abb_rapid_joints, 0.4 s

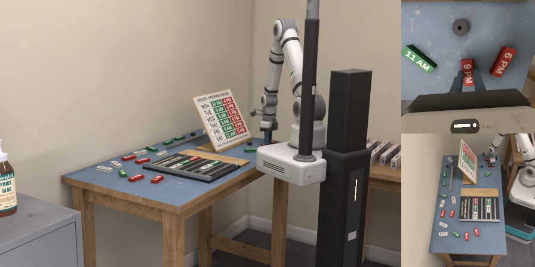R joints 17 34 129 0 17 136, 445 -120 21, 1 0 -100, 45 -89 0, 23. Torso joints 545. Base. Camera -1412 1518 669, 81 -54 -24, -55 -83 0
MoveAbsJ [17.3,34.0,128.6,-0.2,17.1,136.3], vmax, fine, tool0;
g_MoveTo 23.0;
Set_torso [544.9];
Set_base [0.0,0.0,0.0];

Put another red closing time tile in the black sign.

MoveAbsJ [15.1,28.4,130.5,-0.2,20.7,133.1], vmax, fine, tool0;
g_MoveTo 0.0;
